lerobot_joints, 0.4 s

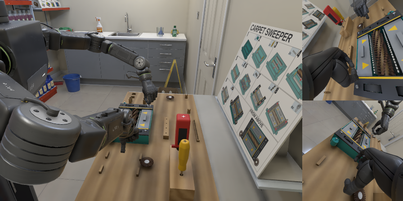R joints 79 52 -111 117 69 -31 0, 410 -98 66, 0 0 -100, 33 94 0, 36, tips 12 6 94, 13 73 95, 5 37 62, -9 34 55, -18 33 50. L joints 76 50 -95 88 110 -45 -50, 535 175 97, 1 0 -100, -27 96 0, 0, tips 14 -29 90, 16 -46 91, 5 -36 59, -8 -34 53, -18 -33 48. Torso joints 816. Base. Camera 397 -694 548, 16 88 -44, 99 -17 1
{"right_j1.pos": 78.7, "right_j2.pos": 52.0, "right_j3.pos": -110.7, "right_j4.pos": 117.3, "right_j5.pos": 68.9, "right_j6.pos": -30.5, "right_j7.pos": -0.2, "right_grip.pos": 44, "right_thumb_x.pos": 12.1, "right_thumb_y.pos": 6.4, "right_thumb_z.pos": 94.2, "right_index_x.pos": 12.9, "right_index_y.pos": 72.7, "right_index_z.pos": 95.3, "right_middle_x.pos": 5.1, "right_middle_y.pos": 36.5, "right_middle_z.pos": 61.9, "right_ring_x.pos": -8.6, "right_ring_y.pos": 34.0, "right_ring_z.pos": 55.3, "right_little_x.pos": -17.7, "right_little_y.pos": 33.1, "right_little_z.pos": 49.6, "left_j1.pos": 76.2, "left_j2.pos": 49.8, "left_j3.pos": -95.4, "left_j4.pos": 87.7, "left_j5.pos": 109.7, "left_j6.pos": -45.3, "left_j7.pos": -50.4, "left_grip.pos": 0, "left_thumb_x.pos": 14.4, "left_thumb_y.pos": -29.1, "left_thumb_z.pos": 90.2, "left_index_x.pos": 15.5, "left_index_y.pos": -46.4, "left_index_z.pos": 91.5, "left_middle_x.pos": 5.5, "left_middle_y.pos": -36.2, "left_middle_z.pos": 59.5, "left_ring_x.pos": -8.0, "left_ring_y.pos": -34.0, "left_ring_z.pos": 52.6, "left_little_x.pos": -18.1, "left_little_y.pos": -32.7, "left_little_z.pos": 47.9, "t1.pos": 816.0, "forward.pos": 0.0, "left.pos": 0.0, "turn_left.pos": 0.0}

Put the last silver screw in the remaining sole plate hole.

{"right_j1.pos": 78.5, "right_j2.pos": 51.9, "right_j3.pos": -110.8, "right_j4.pos": 117.0, "right_j5.pos": 68.8, "right_j6.pos": -30.4, "right_j7.pos": -0.2, "right_grip.pos": 45, "right_thumb_x.pos": 12.2, "right_thumb_y.pos": 6.8, "right_thumb_z.pos": 94.6, "right_index_x.pos": 12.9, "right_index_y.pos": 72.8, "right_index_z.pos": 95.2, "right_middle_x.pos": 5.1, "right_middle_y.pos": 36.4, "right_middle_z.pos": 61.1, "right_ring_x.pos": -8.6, "right_ring_y.pos": 34.0, "right_ring_z.pos": 55.3, "right_little_x.pos": -17.7, "right_little_y.pos": 33.1, "right_little_z.pos": 49.4, "left_j1.pos": 74.2, "left_j2.pos": 70.1, "left_j3.pos": -95.8, "left_j4.pos": 109.3, "left_j5.pos": 106.3, "left_j6.pos": -43.9, "left_j7.pos": -49.5, "left_grip.pos": 0, "left_thumb_x.pos": 14.5, "left_thumb_y.pos": -31.3, "left_thumb_z.pos": 89.3, "left_index_x.pos": 15.6, "left_index_y.pos": -44.3, "left_index_z.pos": 90.4, "left_middle_x.pos": 5.4, "left_middle_y.pos": -36.1, "left_middle_z.pos": 60.2, "left_ring_x.pos": -8.0, "left_ring_y.pos": -34.0, "left_ring_z.pos": 53.3, "left_little_x.pos": -17.9, "left_little_y.pos": -32.7, "left_little_z.pos": 47.8, "t1.pos": 817.3, "forward.pos": 0.0, "left.pos": 0.0, "turn_left.pos": 0.0}
